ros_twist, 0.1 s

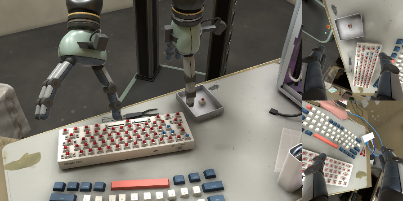R 767 79 159, 67 23 -71, 68 -57 46, 126, tips 0 -75 145, 12 74 147, -12 74 147. L 560 206 123, -8 -5 -100, 85 52 -9, 126, tips 0 75 146, 12 -74 147, -12 -74 147. Camera 1132 362 576, -69 -28 -66, -35 93 -2

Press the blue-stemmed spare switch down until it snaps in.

right_twist: {linear: {x: 0.000, y: 0.000, z: 0.000}, angular: {x: 0.00, y: 0.00, z: 0.00}}
right_gripper: {position: 0.126}
right_thumb: {thumb_x: 0.000, thumb_y: 0.000, thumb_z: 0.000}
right_index: {index_x: 0.000, index_y: 0.000, index_z: 0.000}
right_middle: {middle_x: 0.000, middle_y: 0.000, middle_z: 0.000}
left_twist: {linear: {x: -0.018, y: 0.001, z: 0.017}, angular: {x: 0.00, y: 0.00, z: 0.00}}
left_gripper: {position: 0.126}
left_thumb: {thumb_x: 0.000, thumb_y: 0.000, thumb_z: 0.000}
left_index: {index_x: 0.000, index_y: 0.000, index_z: 0.000}
left_middle: {middle_x: 0.000, middle_y: 0.000, middle_z: 0.000}
